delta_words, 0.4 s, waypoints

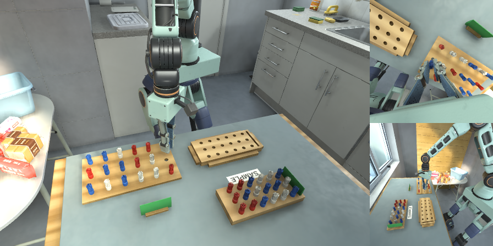R -35 474 486, 0 100 -1, -43 -1 -90, 13. Base. Camera 563, 2 63 78, 100 -4 0

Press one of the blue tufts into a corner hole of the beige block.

R right 136 up 17 away 64 tipaway 0 close 13 B500500500
